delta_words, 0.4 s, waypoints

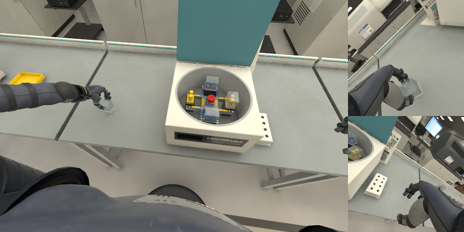R 481 386 162, 0 100 0, 35 0 94, 50, tips 15 14 124, 24 78 125, 6 80 125, -10 41 66, -22 39 59. L -342 589 439, 0 100 0, -24 0 -97, 35, tips 15 -21 124, 24 -71 125, 6 -71 125, -10 -40 59, -21 -40 54. Base. Camera 666, 0 85 53, 100 0 0

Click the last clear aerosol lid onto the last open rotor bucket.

R right 0t500499500i500500500m500500500r500500499l500500500 L right 45 up 74 near 12 cw 12 close 15t502480495i499511498m500510497r500499498l500499498
